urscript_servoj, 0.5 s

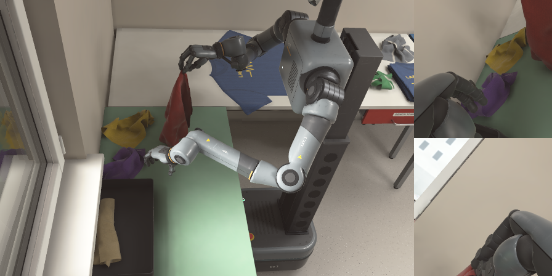R joints 11 42 -40 141 -21 -64 58, 514 -87 1174, 65 13 -75, 73 14 67, 0, tips 13 41 123, 23 45 123, 6 54 125, -13 48 121. L joints 22 47 -30 100 61 -53 -14, 602 199 936, 7 -6 -100, -70 70 -9, 68, tips 17 -4 124, 27 -89 125, 6 -89 124, -16 -89 121. Torso joints 760. Base. Camera 612 1204 2133, -11 -69 -72, -99 8 8
servoj([0.2004, 0.7331, -0.6899, 2.4604, -0.3579, -1.1162, 1.0090]) # right
rq_move(255) # right
set_thumb([0.013, 0.041, 0.123]) # right
set_index([0.023, 0.045, 0.123]) # right
set_middle([0.006, 0.054, 0.125]) # right
set_ring([-0.013, 0.048, 0.121]) # right
servoj([0.3794, 0.8267, -0.5187, 1.7507, 1.0598, -0.9226, -0.2421]) # left
rq_move(74) # left
set_thumb([0.017, -0.004, 0.124]) # left
set_index([0.027, -0.089, 0.125]) # left
set_middle([0.006, -0.089, 0.124]) # left
set_ring([-0.016, -0.089, 0.121]) # left
set_torso([0.760])
set_base([0.000, 0.000, 0.0000])

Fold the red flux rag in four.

servoj([0.2322, 0.7053, -0.6992, 2.4509, -0.3774, -1.1645, 1.0086]) # right
rq_move(254) # right
set_thumb([0.021, 0.072, 0.108]) # right
set_index([0.022, 0.031, 0.116]) # right
set_middle([0.006, 0.041, 0.119]) # right
servoj([0.3537, 0.8184, -0.4904, 1.7802, 1.0648, -0.9317, -0.1528]) # left
rq_move(89) # left
set_thumb([0.017, -0.007, 0.124]) # left
set_index([0.027, -0.087, 0.125]) # left
set_middle([0.006, -0.087, 0.124]) # left
set_ring([-0.016, -0.085, 0.121]) # left
set_base([0.000, 0.000, -0.0002])
